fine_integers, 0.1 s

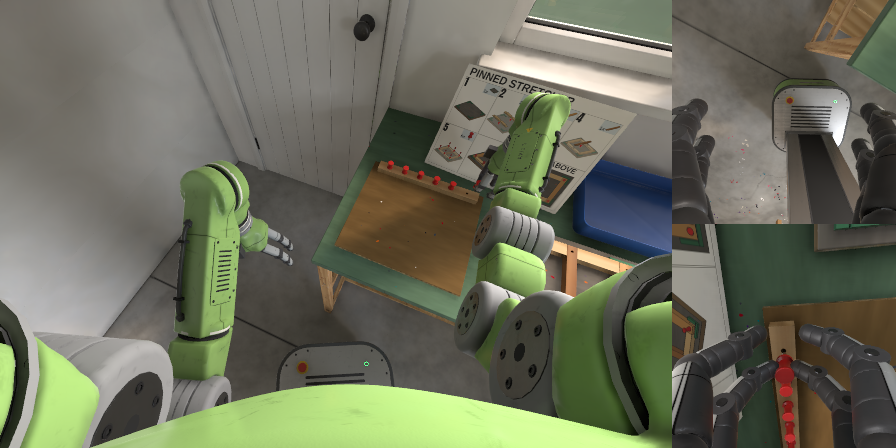R 561 -456 86, 1 0 -100, -87 49 -1, 27, tips 19 -22 146, 18 21 147, -18 12 147, -18 -12 147. L 352 164 146, 0 0 -100, 0 -100 0, 126, tips 18 74 147, 18 -74 147, -18 -74 147, -18 74 147. Base. Camera 99 -4 744, 48 -2 -88, -5 -100 0
56075,-45616,8586,-15782,27107,-52,2666,1855,-2156,14644,1842,2110,14664,-1842,1239,14707,-1842,-1195,14711,35246,16359,14600,-31410,-4,35,12610,1842,7401,14657,1842,-7409,14653,-1842,-7409,14653,-1842,7409,14653,0,0,0

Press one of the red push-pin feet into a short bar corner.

53698,-48340,10163,-13960,28091,-38,2677,1855,-2165,14645,1842,2167,14653,-1842,88,14281,-1842,-59,14279,35213,16359,14616,-31417,-4,10,12610,1842,7401,14657,1842,-7409,14653,-1842,-7409,14653,-1842,7409,14653,-2,9,2
